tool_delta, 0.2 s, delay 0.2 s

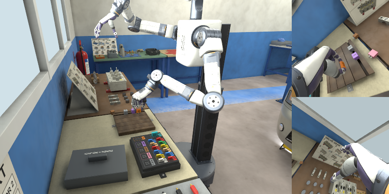R -241 91 1172, 0 100 0, -98 0 -19, 96, tips 15 -12 123, 21 106 124, 4 106 125, -13 107 122, -28 104 102. L -44 480 948, -5 100 -2, 95 5 30, 13, tips 15 -27 124, 15 -66 125, 7 -44 63, -10 -41 57, -22 -41 51. Base. Camera 1352, 0 39 92, 100 0 0

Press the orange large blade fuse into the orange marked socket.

R501500500t500500500 L412474484500500501487t501484496i502515496m500499499r499500500l500499499 B500500500
